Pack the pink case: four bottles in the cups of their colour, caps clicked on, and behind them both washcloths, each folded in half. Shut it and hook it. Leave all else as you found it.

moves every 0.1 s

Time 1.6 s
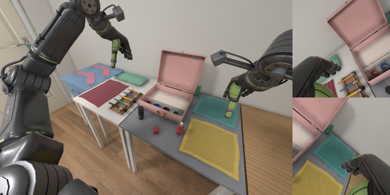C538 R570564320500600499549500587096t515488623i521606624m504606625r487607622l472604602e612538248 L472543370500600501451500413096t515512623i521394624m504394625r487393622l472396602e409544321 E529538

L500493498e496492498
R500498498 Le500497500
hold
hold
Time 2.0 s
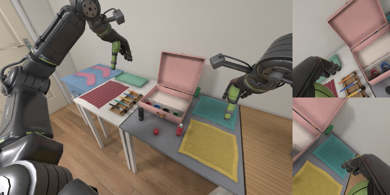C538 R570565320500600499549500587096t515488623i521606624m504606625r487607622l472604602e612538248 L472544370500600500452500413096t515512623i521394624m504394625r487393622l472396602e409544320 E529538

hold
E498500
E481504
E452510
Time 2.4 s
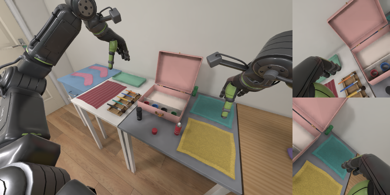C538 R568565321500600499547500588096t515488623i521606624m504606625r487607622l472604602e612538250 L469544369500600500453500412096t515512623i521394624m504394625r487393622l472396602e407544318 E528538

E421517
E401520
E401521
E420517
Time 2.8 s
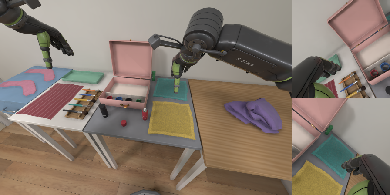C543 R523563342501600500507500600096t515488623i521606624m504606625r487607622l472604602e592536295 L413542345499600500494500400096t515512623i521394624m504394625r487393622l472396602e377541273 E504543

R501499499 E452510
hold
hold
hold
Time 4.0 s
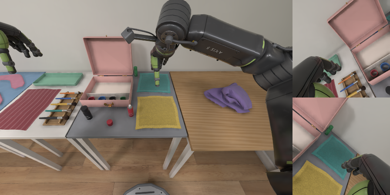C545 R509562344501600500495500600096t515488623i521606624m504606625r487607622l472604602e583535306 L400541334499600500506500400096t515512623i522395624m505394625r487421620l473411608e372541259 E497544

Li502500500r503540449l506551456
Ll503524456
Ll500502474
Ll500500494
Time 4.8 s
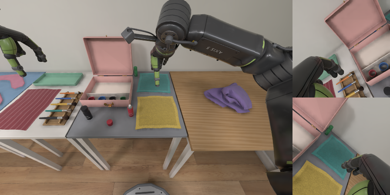C545 R509562344501600500495500600096t515488623i521606624m504606625r487607622l472604602e583535306 L402547336499600500506500400080t515501624i524409625m506405625r490460566l478461560e372543258 E497544

L515549507t500494500i500502500m500505500
L515554507t500497500i500502500m500501500
L515555507t500488501i500507500m500503500r500500499l501500498
L514555507t500499500i500501500m500501500r499500500l501500500
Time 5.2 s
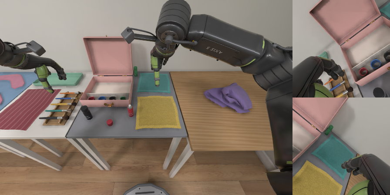C545 R509562344501600500495500600096t515488623i521606624m504606625r487607622l472604602e583535306 L408568339499600500505500400072t515497624i524411625m506409625r490460566l478461560e370551256 E497544

L514555507i500498500r500500501e499512499
L514553507500500499500r500500501
L513547505
L510536504
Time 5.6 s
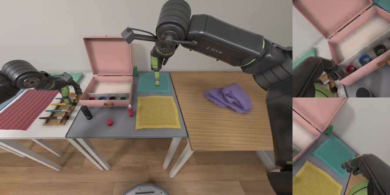C545 R509562344501600500495500600096t515488623i521606624m504606625r487607622l472604602e583535306 L414595343500600500505500400070t515496624i524411625m506410625r490460566l479461560e370557257 E497544

L507523503
L504510501
hold
hold
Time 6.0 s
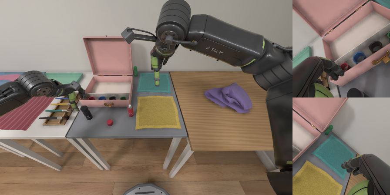C545 R509562344501600500495500600096t515488623i521606624m504606625r487607622l472604602e583535306 L415601344500600500505500400071t515496624i524411625m506410625r490460566l479461560e371559258 E497544

hold
hold
L501498499
L501497499
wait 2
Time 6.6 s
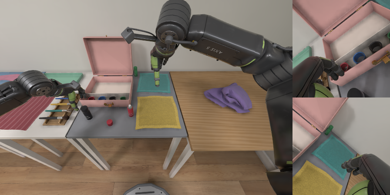C545 R509562344501600500495500600096t515488623i521606624m504606625r487607622l472604602e583535306 L415601344500600500505500400071t515496624i524411625m506410625r490460566l479461560e371559258 E497544

L501507500t500497500i500503500m500502500
L501516501t500487500i500512500m500512500
L501521500i500512500
L500521500t500488500i500512500m501512500
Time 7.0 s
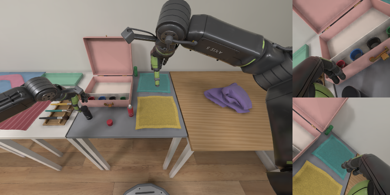C545 R509562344501600500495500600096t515488623i521606624m504606625r487607622l472604602e583535306 L415609345500600500505500400049t515485624i524421625m506421625r490460566l479461560e371561258 E497544

L500519500t500490500i500512500m501512500
L501515499t500491500i500512500m500512500
L501508499t500491500i500510500m500511500
L501502499t500491500m500506500
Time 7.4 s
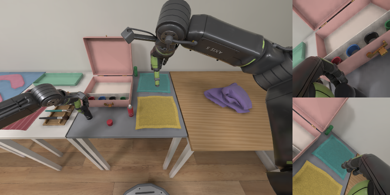C545 R509562344501600500495500600096t515488623i521606624m504606625r487607622l472604602e583535306 L415614345500600500505500400030t515477625i524433626m506433626r490460566l479461560e371563258 E497544

Lt500497499i499502499m500501499l500500499
Lt501489497i499506498m500505497r500500497l500500498
Lt502481494i498510497m499509496l500500497
Lt502479494i499511497m499510496r500500497
Lt502479494i499512497m499511496r500500497l501500497
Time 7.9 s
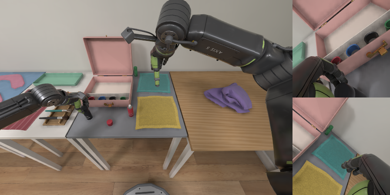C545 R509562344501600500495500600096t515488623i521606624m504606625r487607622l472604602e583535306 L415614345500600500505500400028t515476624i524433625m506433625r490460564l479461557e371563258 E497544

Lr500500497
L501493499i498512497r500500497l501499498
L502481500m500510497r500500497l500500498
L508469506
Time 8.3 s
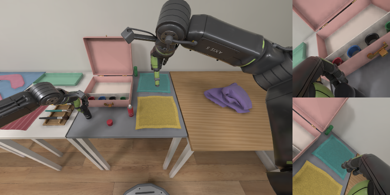C545 R509562344501600500495500600096t515488623i521606624m504606625r487607622l472604602e583535306 L415611345500600500505500400027t515476624i524433625m506434625r490460560l479460555e371562258 E497544

L516464516r500499497l500500498e510490524
L524465524
L529469529
L531475531r499499499l500499498
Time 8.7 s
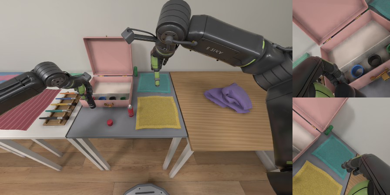C545 R509563344501600500495500600096t515488623i521606624m504606625r487607622l472604602e583535306 L425597355500600500505500400027t515476624i524433626m506434625r490459558l479460553e378559271 E497544

L532481533500501500500
L533487533
L534494533r500499499l500499499
L529502528
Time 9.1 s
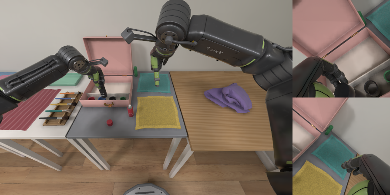C545 R509563344501600500495500600096t515488623i521606624m504606625r487607622l472604602e583535306 L439591370500600499504499400027t515476624i524433626m506434625r490458557l478459551e391557287 E497544

L520511519e521501518
L510512510
hold
L501499499
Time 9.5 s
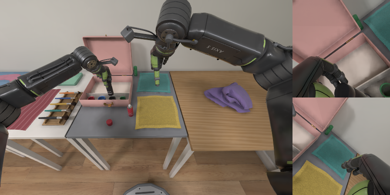C545 R509562344501600500495500600096t515488623i521606624m504606625r487607622l472604602e583535305 L444595375500600500504500400027t515476624i524433626m506434625r490458556l478458551e397557292 E497544

hold
hold
hold
L500500499
L499507499501500500500
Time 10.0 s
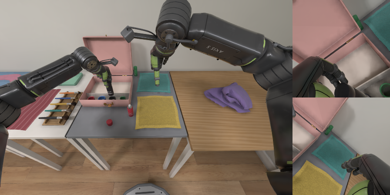C545 R509562344501600500495500600096t515488623i521606624m504606625r487607622l472604602e583535306 L444595376500600500504500400027t515476624i524433626m506434625r490458556l478458551e397557292 E497544

L499515499
L499520499501500499500
L499519500
L500513499
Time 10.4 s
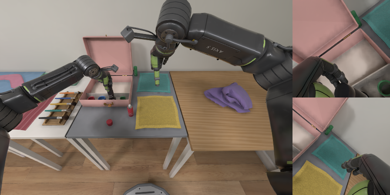C545 R509562344501600500495500600096t515488623i521606624m504606625r487607622l472604602e583535306 L444603376501600501504501400027t515476624i524433626m506434625r490458556l478458551e396562290 E497544

L501507499
L501505498
L500504499
L500504499
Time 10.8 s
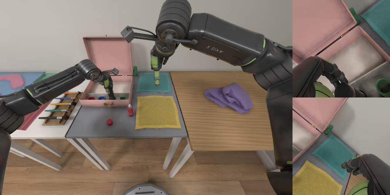C545 R509562344501600500495500600096t515488623i521606624m504606625r487607622l472604602e583535306 L444607376501600501504501400027t515476624i524433626m506434625r490458556l478458551e396563290 E497544

L501505499
L501505499
L500505499
L500505499
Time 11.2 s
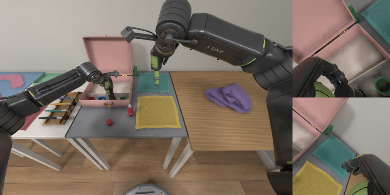C545 R509562344501600500495500600096t515488623i521606624m504606625r487607622l472604602e583535306 L444609376501600501504501400027t515476624i524433626m506434625r490458556l478458551e396565290 E497544

L500505499
L501504499t501479494r500499500
L501504499
hold
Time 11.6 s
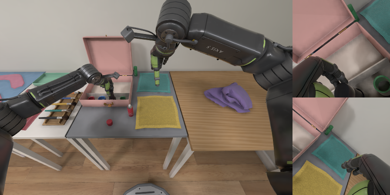C545 R509562344501600500495500600096t515488623i521606624m504606625r487607622l472604602e583535306 L444611376501600502504502400027t515476624i524434625m506434625r490457556l478458551e396566290 E497544

hold
hold
R500484499500492500500 Lt500489498i499506499m500505499
R500468499500485501500 Lt500499500i500499500m500500501
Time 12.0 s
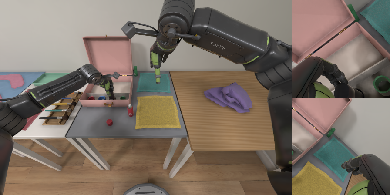C545 R509557344500600500487500599096t515488623i521606624m504606625r487607622l472604602e583534306 L444611376501600502504502400028t515477624i524434626m506434625r490457556l478458551e396566290 E497544

R501464499501483501500 L500501498t500502500i500497500m500498500
R501469499501484500500 L500499498t500504500i500496500m500496500
R500481499500490500500 L501488499t500510500i500488500m500488499r500501502l500501501
R500493499 L501476498t500519500i500480500m500477499r500500504l501502505
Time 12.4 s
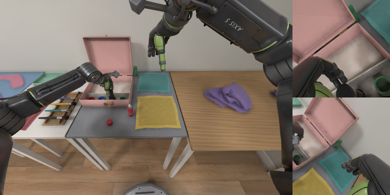C545 R509547344500600500469500595096t515488623i521606624m504606625r487607622l472604602e585530304 L444608376501600501505501400043t515483624i524425626m506426625r490458557l478459551e396565290 E497544

L501474493t500514500i500483500m500482500r500501504l500501504
R501499498 L501479485m500490500r500503504l501502504
L504489469m500499500r500502504l500501504e486493489
L505500454499500500500r500501505l501501504
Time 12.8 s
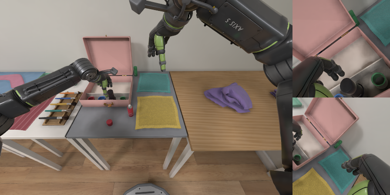C545 R509547344500600500469500595096t515488623i521606624m504606625r487607622l472604602e585530303 L445602366501600502504502400069t514495624i524412626m506412625r490460563l478461557e392562287 E497544

L505509445498500501500
L506515441r500500502
L507521443r500500501l500500501
L506525449
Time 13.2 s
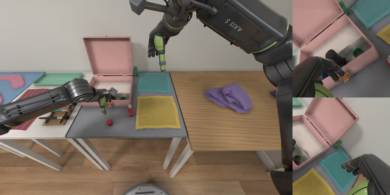C545 R509547344500600500469500595096t515488623i521606624m504606625r487607622l472604602e585530304 L447610342500600501505501400069t514495624i524411626m506412625r490460566l479461559e383565277 E497544

L505525463498500500500e492508487
L503521477
L502511490
hold
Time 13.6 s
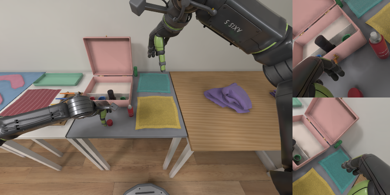C545 R509548344500600500469500595096t515488623i521606624m504606625r487607622l472604602e585531304 L448618334500600499505499400069t514495624i524411626m506412625r490460566l479461559e381568273 E497544

L501499499
hold
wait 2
R501498498
hold
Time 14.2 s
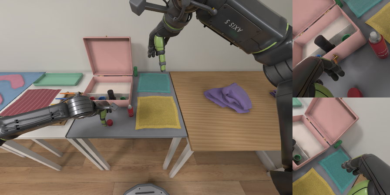C545 R509547344500600500469500595096t515488623i521606624m504606625r487607622l472604602e585531304 L448618334500600499505499400069t514495624i524411626m506412625r490460566l479461559e380568273 E497544

R501498498
hold
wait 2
L501508500t501488500i500510500m500512500
L501517501
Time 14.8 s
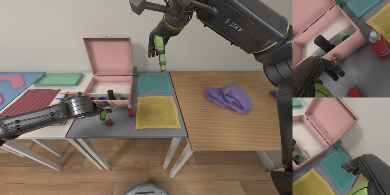C545 R509547344500600500469500595096t515488623i521606624m504606625r487607622l472604602e585530304 L448619334500600499504499400065t515493624i524413626m506414625r490460566l479461559e381569273 E497544

L500521501t500488500i500510500m500512500
L500521500t500490500i500512500m500512500
L500519499t500491500i500513500m500512500
L500515499t500491500i500514500m500512500
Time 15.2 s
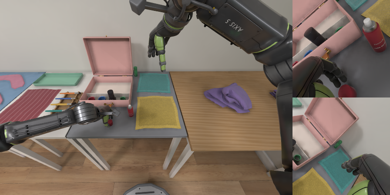C545 R509547344500600500469500595096t515488623i521606624m504606625r487607622l472604602e585530304 L448629334500600499504499400034t515479624i524429626m506431626r490460566l479461559e382573272 E497544

L500508499t500490500i500507500m500505500
L501502499t500497499i499503499m500502499
Lt502484495i498508497m500507496r500500498l500499498
Lt503472490i498514495m500513494r500500497l501500497
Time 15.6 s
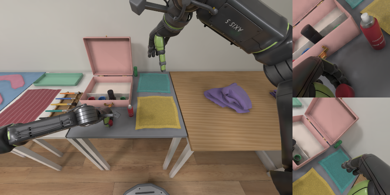C545 R509547344500600500469500595096t515488623i521606624m504606625r487607622l472604602e585530304 L448631335500600499505499400027t515476625i524434626m506435625r490460566l479461559e382574273 E497544

Lt504469488i498516494m500514493l501499497
Lt504468488i498518494m499516494r500500497l501499497
L501498499i497518494r500500497
L502488500l500500498
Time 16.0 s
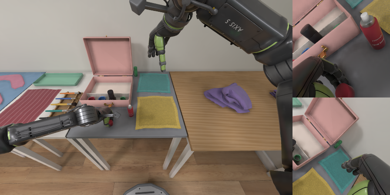C545 R509547344500600500469500595096t515488623i521606624m504606625r487607622l472604602e585531304 L448631334500600499505499400023t515474624i525435625m505436625r490460562l479460555e382574272 E497544

L506476502r500500497l500500498e502489508
L516467508e509487518
L526463514t503468488r500499497l500499498e520489528
L532463517e526489532
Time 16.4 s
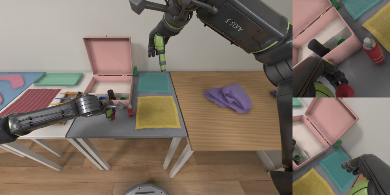C545 R509547344500600500469500595096t515488623i521606624m504606625r487607622l472604602e585530304 L455618338500600499505499400023t516474624i524435625m505437625r490459559l479460553e386569280 E497544

L535466518500500501500e530489533
L537468519t502468488r499499498l500499498e533489532
L536473518501500500500e533488528
L530482515e528491521
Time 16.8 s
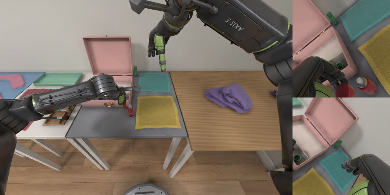C545 R509547344500600500469500595096t515488623i521606624m504606625r487607622l472604602e585530304 L470604346500600499505499400023t516474624i524435625m505437625r490458556l478458551e400564293 E497544

L523492511e524498515
L512497506
L503499501
hold
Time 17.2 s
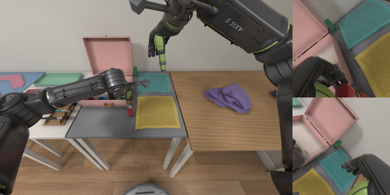C545 R509547344500600500469500595096t515488623i521606624m504606625r487607622l472604602e584530303 L476603350500600500505500400023t515474624i524435625m505437625r490458556l478458551e406564297 E497544

hold
hold
hold
L500500499
hold
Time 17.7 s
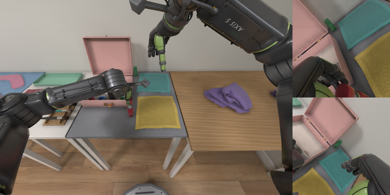C545 R509547344500600500469500595096t515488623i521606624m504606625r487607622l472604602e585530304 L476603349500600500505500400023t515474624i524435625m505437625r490458556l478458551e406564297 E497544

hold
hold
L499504499
L498512499
L498518499
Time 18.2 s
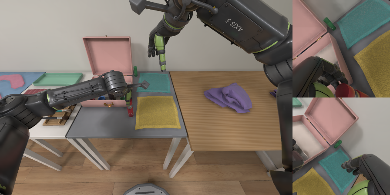C545 R509547344500600500469500595096t515488623i521606624m504606625r487607622l472604602e585530304 L476606349500600500505500400023t515474624i524435625m505437625r490458556l478458551e405565296 E497544

L499519499
L499516499
L500511499
L500507499500500500500
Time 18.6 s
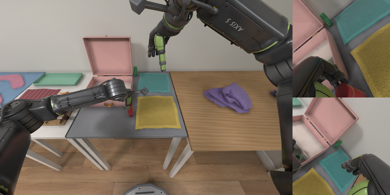C545 R509547344500600500469500595096t515488623i521606624m504606625r487607622l472604602e585530304 L476613350500600500505500400023t515474624i524435625m505437625r490458556l478458551e405569295 E497544

L500507499
L499509499
L499512499
L499513498
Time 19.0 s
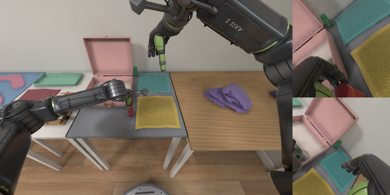C544 R509547344500600500469500595096t515488623i521606624m504606625r487607622l472604602e584530305 L476613351500600501504501400023t515474624i524436625m505437624r490458556l478458551e405570296 E497544

L499514498
L499515498
L499515498
hold
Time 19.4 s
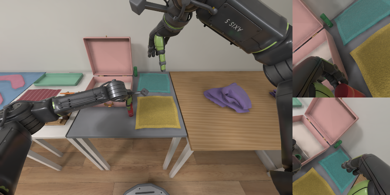C544 R509547344500600500469500595096t515488623i521606624m504606625r487607622l472604602e584531305 L476614351500600501504501400023t515475624i524436625m505438624r490458556l478458551e405570296 E497544

hold
L500495500
L498489499
L493477502
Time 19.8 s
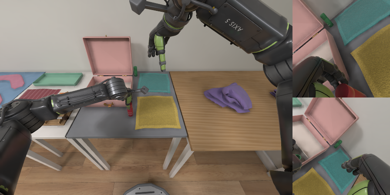C545 R509547344500600500469500595096t515488623i521606624m504606625r487607622l472604602e584530303 L475611350500600499505499400023t515475624i524436625m505437625r490458556l478458551e405569295 E497544

L486465504
L475463508500500500500
L466471512
L460478515e479486487
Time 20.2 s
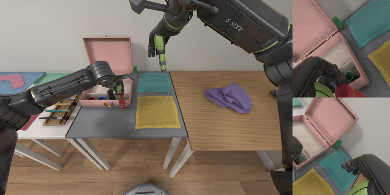C545 R509547344500600500469500595096t515488623i521606624m504606625r487607622l472604602e585530304 L463597355500600499505499400023t515475624i524436625m505437625r490458556l478458551e399563293 E497544

L457483517
L455488517
L455491517
L455493517
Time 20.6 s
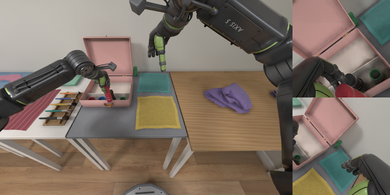C545 R509547344500600500469500595096t515488623i521606624m504606625r487607622l472604602e585530304 L443593363500600499505499400023t515475624i524436625m505437625r490458556l478458551e391560286 E497544

L455495516500499501500
L455497516
L456500517e492496492
L456502517
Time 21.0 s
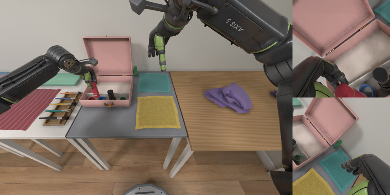C545 R509547344500600500469500595096t515488623i521606624m504606625r487607622l472604602e585530304 L425592370499600498505498400023t515475624i524436625m505437625r490458556l478458551e386558282 E497544

L458502515
L467504511
L477506508
L489503504
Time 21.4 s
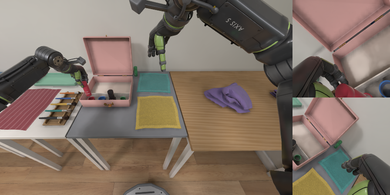C545 R509547344500600500469500595096t515488623i521606624m504606625r487607622l472604602e585530304 L409595375499600498505498400023t515475624i524436625m505437625r490458556l478458551e385559281 E497544

hold
hold
hold
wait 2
L502498499
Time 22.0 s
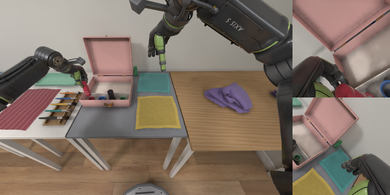C545 R509547344500600500469500595096t515488623i521606624m504606625r487607622l472604602e585530304 L409595376499600498505498400023t515475624i524436625m505437625r490458556l478458551e385559281 E497544

hold
hold
hold
L501503498501500500500t504468488m501515493r500499500
L501511497502500500500
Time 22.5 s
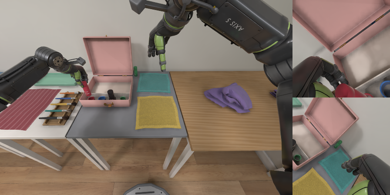C545 R509547344500600500469500595096t515488623i521606624m504606625r487607622l472604602e585530304 L410596375499600499505499400023t515475624i524436625m505437625r490458556l478458551e385559280 E497544

L501518496502500500500
L501520497502500499500
L500516498
L501509498
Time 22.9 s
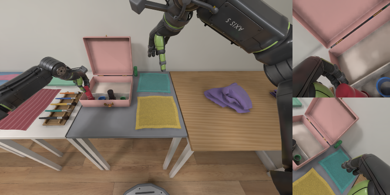C545 R509547344500600500469500595096t515488623i521606624m504606625r487607622l472604602e585530304 L410604375500600501505501400023t516475624i524436625m507437625r490457556l478458551e384563278 E497544

L501506498
L501507498
hold
hold
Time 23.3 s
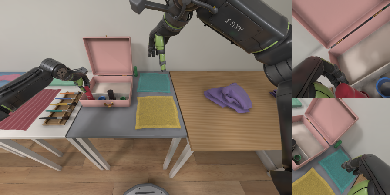C544 R509547344500600500469500595096t515488623i521606624m504606625r487607622l472604602e585530304 L409604376500600502505502400023t516475624i524436625m507437625r490457556l478458551e383564279 E497544

L501507498
hold
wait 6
L501495499m498516492
L501491498500498501500
